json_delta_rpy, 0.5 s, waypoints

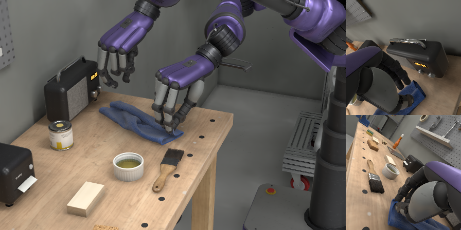R 525 544 52, 18 33 -93, 47 80 37, 0, tips 30 76 214, 42 99 219, 9 92 216, -18 75 98, -39 74 89. L 767 417 123, 1 0 -100, -55 -84 0, 30, tips 26 -54 218, 41 -110 219, 11 -110 219, -17 -70 116, -37 -69 104. Camera -31 2022 940, 31 -82 -48, -94 -35 0

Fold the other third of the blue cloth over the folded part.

{"right": {"position": {"x": -0.2, "y": 0.6, "z": -0.5}, "thumb": {"thumb_x": 1.7, "thumb_y": 34.4, "thumb_z": -16.0}, "index": {"index_x": -5.0, "index_y": -22.3, "index_z": -9.2}, "middle": {"middle_x": 0.3, "middle_y": -13.2, "middle_z": -6.9}, "ring": {"ring_x": 0.4, "ring_y": 0.0, "ring_z": -0.5}, "little": {"little_x": 1.2, "little_y": -0.8, "little_z": 0.3}}, "left": {"position": {"x": 6.3, "y": -1.2, "z": -3.4}, "rotation": {"roll": 0.1, "pitch": 0.5, "yaw": 14.6}, "grip": 0.17, "thumb": {"thumb_x": 0.0, "thumb_y": -0.1, "thumb_z": 0.0}, "index": {"index_x": -0.1, "index_y": -0.4, "index_z": -0.4}, "little": {"little_x": 0.8, "little_y": 0.0, "little_z": -0.7}}}
